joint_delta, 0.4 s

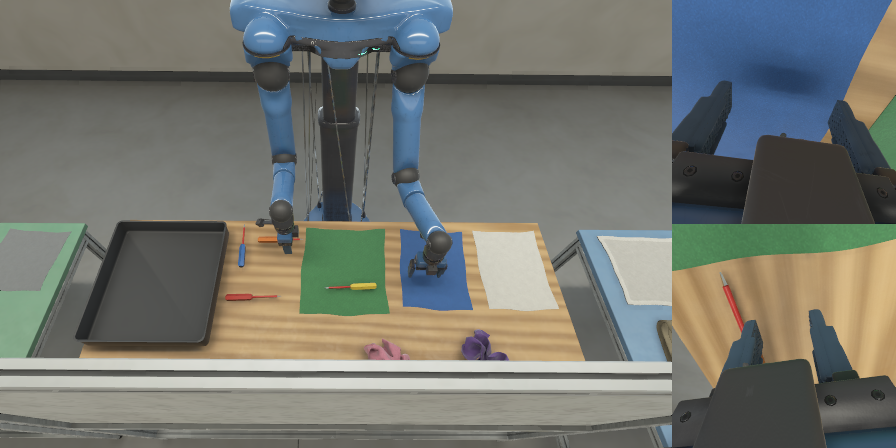R joints -4 -2 114 0 -112 -86, 415 -189 69, 0 1 -100, 100 1 0, 47. L joints 12 16 89 0 -106 -12, 523 312 59, 0 0 -100, 0 -100 0, 94. Torso joints 756. Base. Camera 1092 -19 1278, -54 1 -84, 0 100 1

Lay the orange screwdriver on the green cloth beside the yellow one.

R628454547495499369503 B500500500
